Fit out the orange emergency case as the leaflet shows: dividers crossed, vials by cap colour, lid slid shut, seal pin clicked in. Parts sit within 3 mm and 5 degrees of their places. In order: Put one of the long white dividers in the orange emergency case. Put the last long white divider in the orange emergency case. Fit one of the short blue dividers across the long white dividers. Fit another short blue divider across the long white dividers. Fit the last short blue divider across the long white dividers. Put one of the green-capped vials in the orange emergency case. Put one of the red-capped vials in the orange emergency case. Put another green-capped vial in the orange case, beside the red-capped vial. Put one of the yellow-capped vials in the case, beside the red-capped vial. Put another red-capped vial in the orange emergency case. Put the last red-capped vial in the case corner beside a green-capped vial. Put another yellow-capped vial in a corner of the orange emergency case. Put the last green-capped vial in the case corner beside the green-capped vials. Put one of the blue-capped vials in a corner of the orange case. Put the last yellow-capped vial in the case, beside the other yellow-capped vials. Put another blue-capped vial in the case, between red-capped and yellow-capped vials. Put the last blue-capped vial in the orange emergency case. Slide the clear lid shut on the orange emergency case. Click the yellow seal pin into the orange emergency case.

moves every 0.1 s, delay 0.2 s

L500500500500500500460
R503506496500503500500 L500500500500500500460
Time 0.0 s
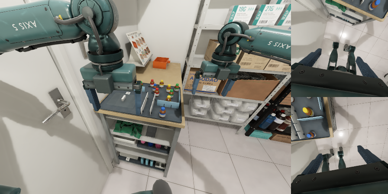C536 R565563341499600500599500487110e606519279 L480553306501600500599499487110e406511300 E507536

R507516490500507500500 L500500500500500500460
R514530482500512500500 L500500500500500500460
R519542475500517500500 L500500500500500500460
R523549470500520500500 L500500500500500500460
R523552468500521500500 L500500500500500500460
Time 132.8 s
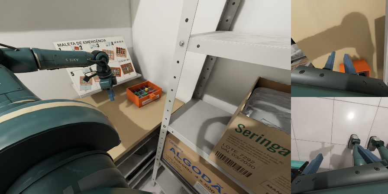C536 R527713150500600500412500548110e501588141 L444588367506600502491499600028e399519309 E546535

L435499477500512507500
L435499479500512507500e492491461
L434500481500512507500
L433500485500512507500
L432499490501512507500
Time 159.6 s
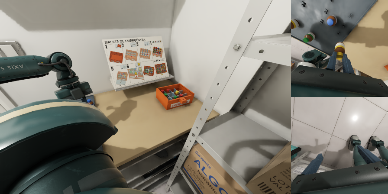C536 R527712150500600500412500548110e501588141 L437579332521596483567499574019e389521276 E546535

hold
hold
B500500497
B500500487
B500500473
B500500458
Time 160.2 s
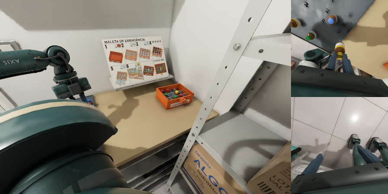C536 R527712150500600500412500548110e501588141 L437577332521596482567499574019e388521275 E546535

B500500446
B500500436
B500500429
B500500425
B500500424
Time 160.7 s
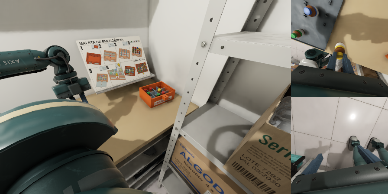C536 R527712150500600500412500548110e503588141 L437577332521596482567499574019e387521273 E546535

B500500426
B500500431
B500500438
B500500448
B500500461
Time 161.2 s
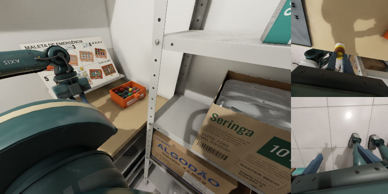C536 R527712150500600500412500548110e500588141 L437577332521596482567499574019e389520276 E546535

B500500476
B500500490
hold
hold
hold
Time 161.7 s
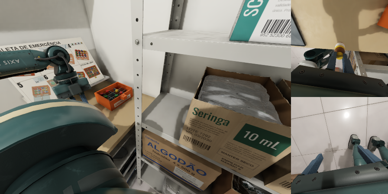C536 R527712150500600500412500548110e500588141 L437577332521596482567499574019e389521276 E546535

hold
L501500511500495500500
L503500523500489500500
L505501539500481500500
L506501550500475500500
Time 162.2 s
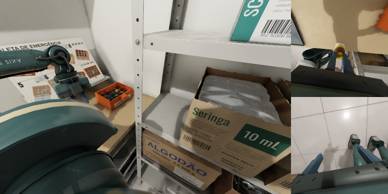C536 R527712150500600500412500548110e501588141 L438577338523596484559499581019e389520280 E546535

L506501558500471500500
L506500563500470501500
L507500565501469501500
L507501565501469500500
L506501564501468500500
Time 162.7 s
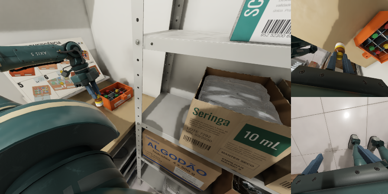C536 R527712150500600500412500548110e500588141 L441577369528596497511500599019e394521301 E546535

L506501565501468500500
L506500565501469501500
L506499565501469501500
L505499565502469500500
L504500563502469500500e545556547
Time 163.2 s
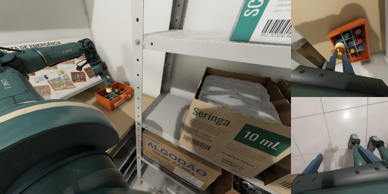C536 R527712150500600500412500548110e501588141 L444577399526596510461501592019e406532323 E546535

L503503558501471500500e557546544
L505504553501474500500
L504509539501481501500
L502513524501488502500
L499511511501494502500
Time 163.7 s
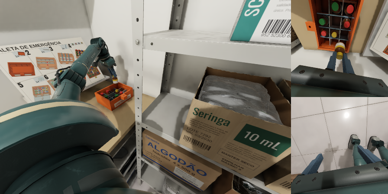C536 R527712150500600500412500548110e500588141 L447580427520596521424502565019e433549343 E546535

hold
L499500501
hold
hold
L501510500
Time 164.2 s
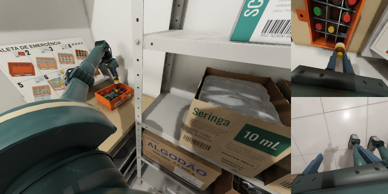C536 R527712150500600500412500548110e501588141 L446583430517596523420500561019e436549344 E546535

L501520499
L500529499
L500531500
L500529500
L500526500
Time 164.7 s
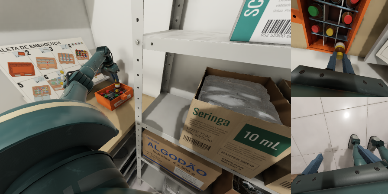C536 R527712150500600500412500548110e501588141 L447594430517596523420500561019e434553343 E546535

L499521500
L500517500
L500509500500499500500
L500503500
hold
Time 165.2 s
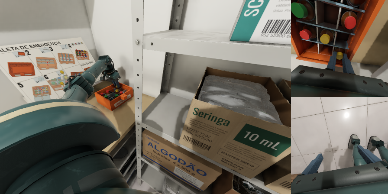C536 R527712150500600500412500548110e500588141 L447604430517596523420500560019e433557342 E546535

hold
L500502500499500500510
L500502500499500500508
hold
hold
L500492499
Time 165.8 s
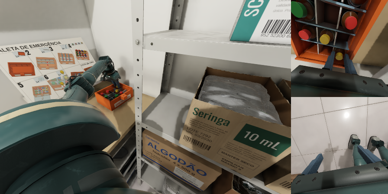C536 R527712150500600500412500548110e501588141 L447604430517596522420500560027e434557342 E546535

L500479498500501500500
L499467489501506500500
L498461473500514500500
L498467458500522500500
L499482449499527500500
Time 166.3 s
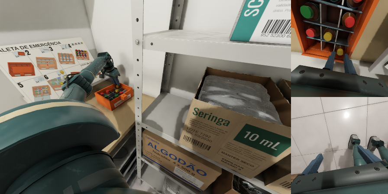C536 R527712150500600500412500548110e500588141 L446594427518596522424500565027e426553339 E546535

L500495443499530500500e455441464
L500500437498533500500
L497501431498534499500
L496501429498536499500
L496500429499536499500
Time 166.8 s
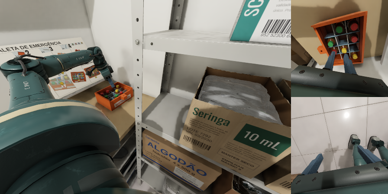C536 R527712150500600500412500548110e500588141 L446587399525596511466498594027e405526321 E546535

L497500429499537499500
L497499430499537499500
L496499430498537500500
L496500430499536500500
L496500430499536499500e489495459
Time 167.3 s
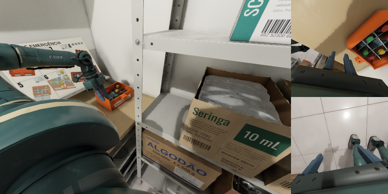C536 R527712150500600500412500548110e500588141 L444587362526596493529499596027e396514299 E546535

L495499432499536499500
L495499435499535500500
L496500441499532500500
L497500454499525500500
L497500469499517500500
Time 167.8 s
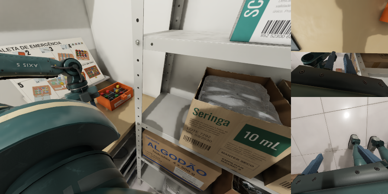C536 R527713150500600500412500548110e501588141 L441587328517596479580499560027e392511278 E546535

L498500485499509500500
L500500495
hold
L500500500
B500500501
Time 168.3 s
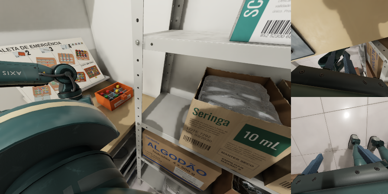C536 R527713150500600500412500548110e501588141 L440588317512596475591500542027e392511272 E546535

B500500506
B500500515
B500500527
B500500538
B500500548
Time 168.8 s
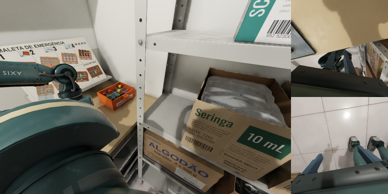C536 R527713150500600500412500548110e501588141 L440588317512596475591500542027e392511272 E546535

B500500557
B500500566
B500500572
B500500577
B500500580
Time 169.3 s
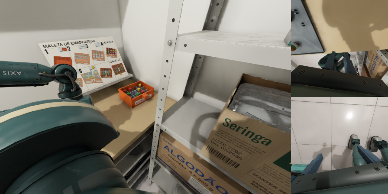C536 R527713150500600500412500548110e498588141 L440588317512596475591500542027e394511275 E546535

B500500582
B500500581
B500500580
B499499577
B499499572
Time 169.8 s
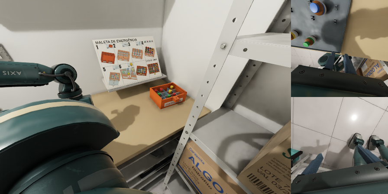C536 R527713150500600500412500548110e501588141 L440588317512596475591499542027e392511272 E546535

B500500566
B500500558
L500500500500500500500 B500500549
L500500500 B500500539
B500500528
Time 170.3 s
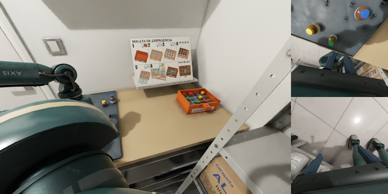C536 R527713150500600500412500548110e501588141 L440588316512596475591499542027e392511272 E546535

B500500517
hold
hold
hold
hold
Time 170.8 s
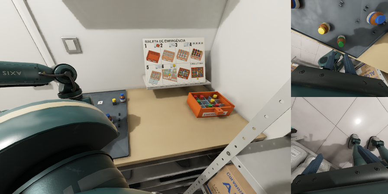C536 R527713150500600500412500548110e501588141 L440588317512596476591499542027e392511272 E546535

L500511500500500500509
L501523500
L501529501
L500528501
L500525500
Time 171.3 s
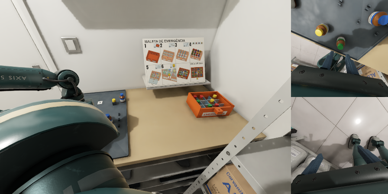C536 R527713150500600500412500548110e501588141 L440595317512596475591500542036e392512276 E546535

L500520500
L500512500
hold
hold
hold
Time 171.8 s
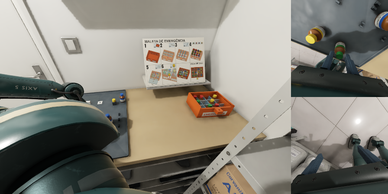C536 R527713150500600500412500548110e501588141 L440604317512596475591499542036e391514281 E546535

L500500500500500500464
hold
hold
hold
hold
hold
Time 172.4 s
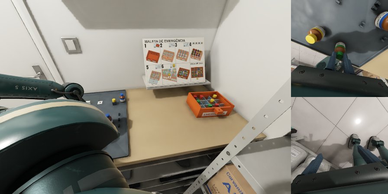C536 R527713150500600500412500548110e501588141 L440604317512596475591499542020e391514281 E546535

L500492500
L500479500
L501463501
L504449501500499500500e501496479
L516448505500496500500e495512493
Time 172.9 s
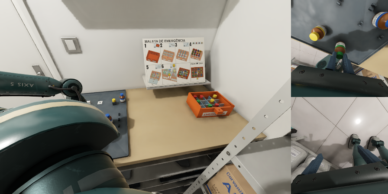C536 R527713150500600500412500548110e501588141 L440596317512596476591499542020e392512276 E546535

L534458512500492500500e492523522
L549474519499488499500e498517548
L558488522499486499500
L562497523500485499500
L564500523500485500500
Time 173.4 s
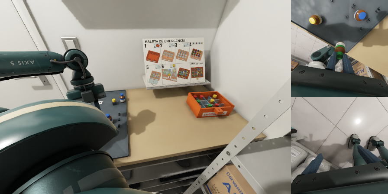C536 R527713150500600500412500548110e501588141 L462577325516596478582500557020e392518290 E546535

L564501524500484499500
L563501523500484499500
L560500522501485499500
L557500521501486499500
L555500521500486499500e556564548
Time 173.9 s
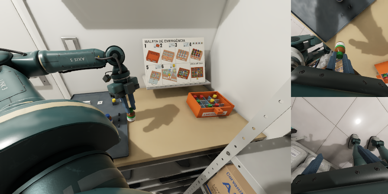C536 R527713150500600500412500548110e501588141 L494577336521596483564500577020e408534326 E546535

L558500522500486499500e565549539
L562499523501486499500e569536531
L564500523501485499500e568527523
L563500523501484500500e563510517
L563500523501484500500e559498513
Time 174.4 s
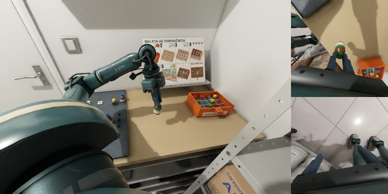C536 R527713150500600500412500548110e501588141 L521577346526596487544500590020e441559345 E546535

L563500524501485499500
L563500525501485499500
L562500525501485499500
L562500524501485499500
L562500524502485499500
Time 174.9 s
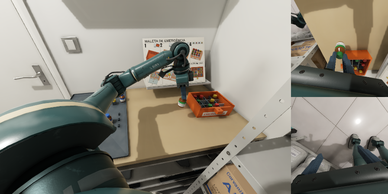C536 R527712150500600500412500548110e500587141 L557576359528596495516500599020e473557348 E546535

L561502524502485499500
L556505522501486499500
L540511517501490499500
L524516511502494499500
L510513506
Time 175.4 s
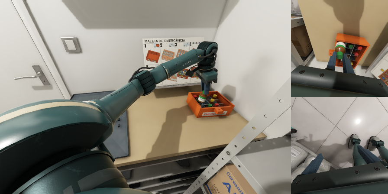C536 R527712150500600500412500548110e500588141 L582579368528596501494500600020e501548339 E546535

hold
hold
hold
L500511501499499500500
L500522502
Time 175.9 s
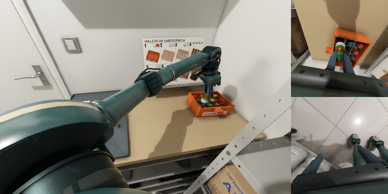C536 R527712150500600500412500548110e500588141 L585582370529596503492499600020e503549338 E546535

L500530501
L500531501
L500531500
L500529500
L500523500
